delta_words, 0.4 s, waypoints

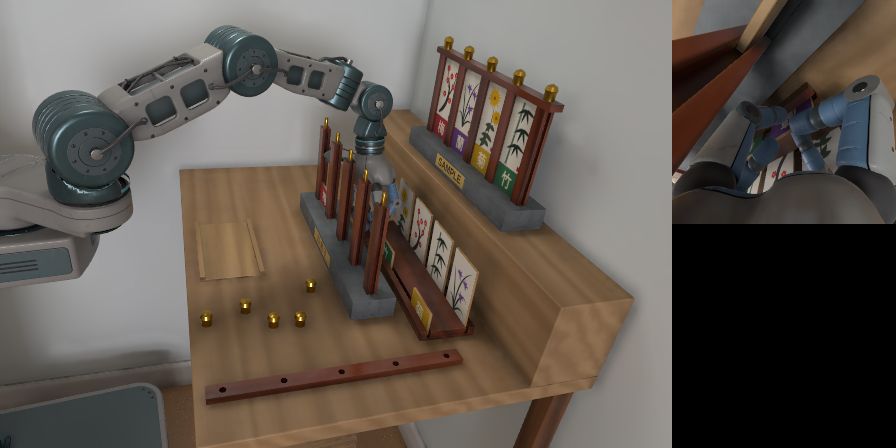R 121 552 960, 10 99 -12, 97 -7 24, 15, tips 0 -8 157, 21 0 125, 0 26 158, -21 0 125. Base. Camera 595, 5 50 86, 100 -9 0

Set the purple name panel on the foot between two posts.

R right 1 near 2 close 9t500508495i500500500m500494501r500500500 B500500500
